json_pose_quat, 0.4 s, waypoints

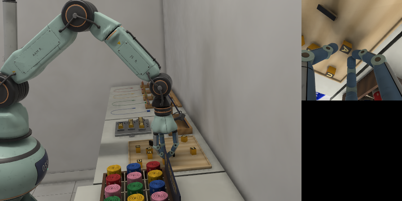R 514 -93 851, 1 1 -100, 9 -100 -1, 21, tips 0 -38 147, 8 4 147, -7 4 146. Base. Camera 404 -1138 1326, 6 96 -25, 99 -8 -6
{"arm": {"position": [0.514, -0.093, 0.851], "rotation": [0.003, -0.999, -0.043, -0.004], "gripper": 0.021, "thumb": [0.000, -0.038, 0.147], "index": [0.008, 0.004, 0.147], "middle": [-0.007, 0.004, 0.146]}, "base": [0.000, 0.000, 0.000]}

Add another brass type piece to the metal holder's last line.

{"arm": {"position": [0.513, -0.093, 0.830], "rotation": [0.003, -0.999, -0.044, -0.004], "gripper": 0.020, "index": [0.006, 0.005, 0.146], "middle": [-0.007, 0.003, 0.146]}}
